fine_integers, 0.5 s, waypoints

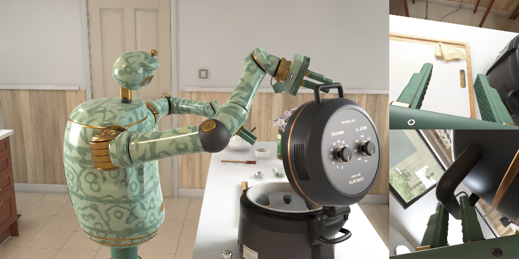R 661 -129 623, 94 -9 -32, -27 35 -90, 16. L 474 342 332, 81 -13 -57, -15 -99 0, 55. Base. Camera 386 -1435 792, -8 97 -23, 100 9 0
66078,-12897,62315,-10824,16787,-8893,1599,47391,34203,33179,27077,-2041,14254,5469,0,0,0

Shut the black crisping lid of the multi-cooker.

59467,-4129,58294,-10827,17512,-7711,1200,47464,34183,33167,27087,-2039,14245,5469,4,1,0
